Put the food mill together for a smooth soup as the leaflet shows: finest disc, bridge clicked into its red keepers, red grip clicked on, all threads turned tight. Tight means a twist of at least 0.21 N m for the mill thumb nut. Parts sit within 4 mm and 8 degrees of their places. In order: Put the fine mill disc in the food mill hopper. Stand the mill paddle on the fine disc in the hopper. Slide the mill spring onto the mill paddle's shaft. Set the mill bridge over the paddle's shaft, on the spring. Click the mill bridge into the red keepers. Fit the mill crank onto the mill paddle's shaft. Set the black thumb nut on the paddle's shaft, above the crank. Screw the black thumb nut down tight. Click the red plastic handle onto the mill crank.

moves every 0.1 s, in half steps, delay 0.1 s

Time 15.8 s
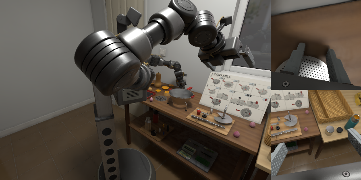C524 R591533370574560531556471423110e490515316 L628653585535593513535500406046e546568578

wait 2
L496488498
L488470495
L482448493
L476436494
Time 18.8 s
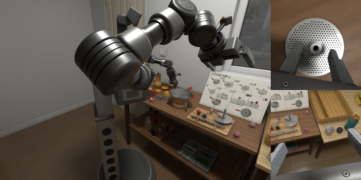C524 R591533370574560531556471423110e490515316 L610649580537593504511500401047e529566596

hold
L502500500
hold
L500500500500500500463
hold
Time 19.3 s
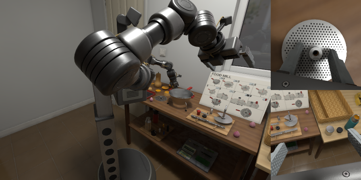C524 R591533370574560531556471423110e490515316 L611653580537593504511500401047e530568595

hold
hold
hold
hold
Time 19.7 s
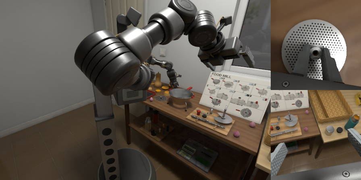C524 R591533370574560531556471423110e490515316 L611653580538593504511500401021e530568595

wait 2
L500472498500502500500
L499442492500504500500
L499410478500510500500e497444512
L491400460500514500500e503436508
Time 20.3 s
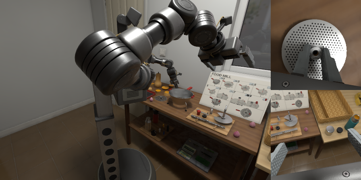C524 R591533370574560531556470423110e490515316 L611645579538593503509500400021e529566596

L488400439500518500500
L485410421500522502500
L484424405500524502500
L481434395500526500500
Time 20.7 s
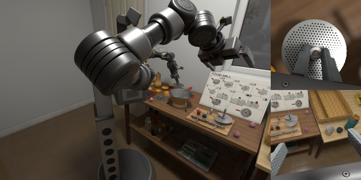C524 R591533370574560531556470423110e490515316 L608625564538593498493500400021e531552596

L479448387500526500500
L478456383498526500500
L478462381498524500500e537456460
L478468383500522502500e539454455
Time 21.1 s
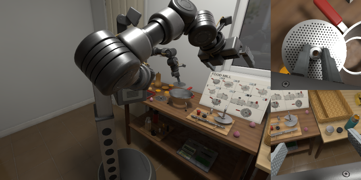C524 R591533370574560531556470423110e490515316 L604615541537592491476500403021e537546591

L479468385500520502500e543458447
L479472395500516500500e537462450
L483478417500512500500e529458454
L488484441498508500500e520466465
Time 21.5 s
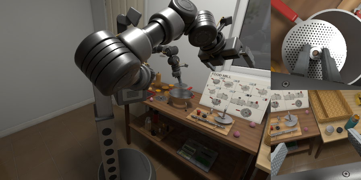C524 R591533370574560531556471423110e490515316 L600610520536593487465501406021e544537580

L494492468e509484483
Le504498494
hold
hold
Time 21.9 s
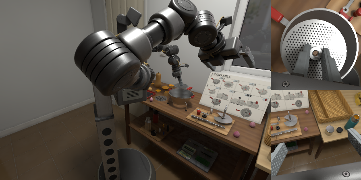C524 R591533370574560531556471423110e490515316 L599609516535593486464499407021e546535578

hold
L499524490
L499552482
L497578478
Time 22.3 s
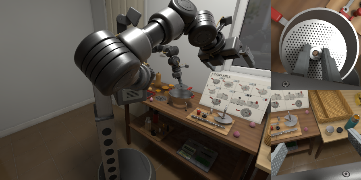C524 R591533370574560531556471423110e490515316 L599612515535593486464499407021e546536578

L499586482
L497594486
L497590490
L498574496
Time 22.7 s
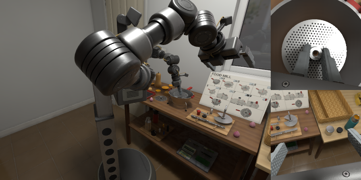C524 R591533370574560531556471423110e490515316 L598630511535593486464500407021e549548575

L498556498
L500536500
L500524500
L500518500
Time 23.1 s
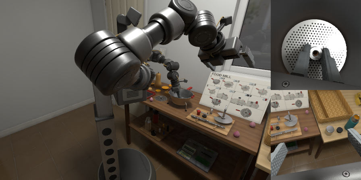C524 R591533370574560531556471423110e490515316 L598640511535593486464500407021e550557574

L498516500
L498510500
hold
L500500500
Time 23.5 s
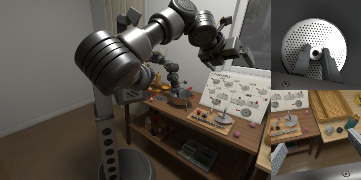C524 R591533370574560531556471423110e490515316 L598643511535593486464500407021e549560574

hold
hold
L500500500500500500514
hold
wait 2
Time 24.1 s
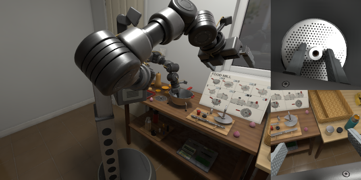C524 R591533370574560531556471423110e490515316 L598643511535593486464500407035e550560574

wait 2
L494472502
L488444507e497452510
L481414517
L472408530
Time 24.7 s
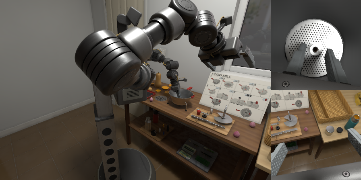C524 R591533370574560531556471423110e490515316 L597636512535592486464500407035e549556575

L459412555
L451424583
L445446604
L441464612
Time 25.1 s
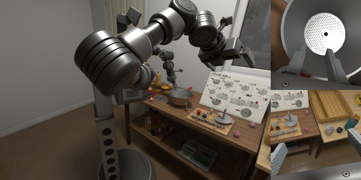C524 R591533370574560531557471423110e490515316 L587618527536592486464500407035e537542590

L441480618
L443488618e387494581
L445494614
L447494606
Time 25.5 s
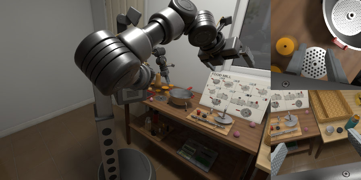C524 R591533370574560531557471423110e490515316 L577615547535592486464500407035e521541604

L457494587
L470496564
L486498533
hold
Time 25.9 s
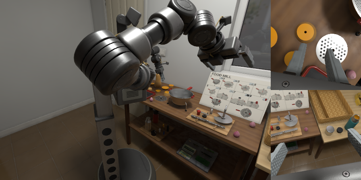C524 R590533370574560531556470423110e490515316 L569614563535592486464499407035e502542613

L500500500
hold
hold
hold
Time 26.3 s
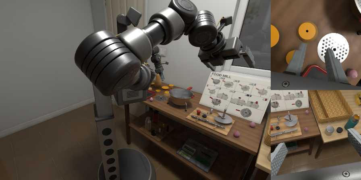C524 R591533370574560531556471423110e490515316 L569614564535593486464500407035e500542614

hold
R502502500502500500500
R508504497504502502500
R514510497510502503500
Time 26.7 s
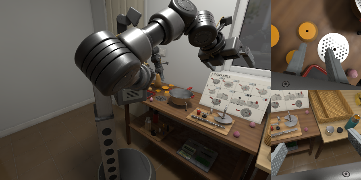C524 R591533370574559532556471423110e490515316 L569614564535593486464500407035e500542614

R522516497516504505500
R530524496520506507500e539536479
R540530497525508508500e553542477
R548538501529508512500e563550476
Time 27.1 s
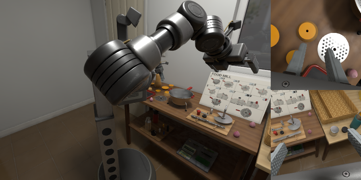C524 R596537370573558536555482418110e495519314 L569614564535593486464500407035e500542614

R555548509533510516500e571554477
R561558516533510520500e583558481
R568564526533510522500e593560486
R573572537534510526500e604562493
